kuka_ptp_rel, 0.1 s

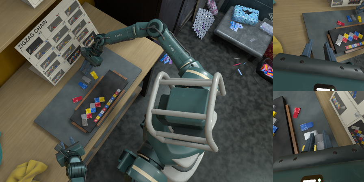R joints 94 26 -125 64 -18 42 -83, 597 -79 55, 12 70 -71, 99 -16 0, 25. L joints 116 95 -131 139 -128 39 34, 405 276 126, 67 -31 -67, -42 -91 0, 35. Torso joints 355. Base. Camera 92 279 1229, 16 -34 -93, -83 -56 6

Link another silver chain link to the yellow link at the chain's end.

R: PTP_REL {A1 4.18, A2 -0.58, A3 -4.66, A4 7.43, A5 -0.08, A6 -10.27, A7 7.81}
R: GRIP(22.9)
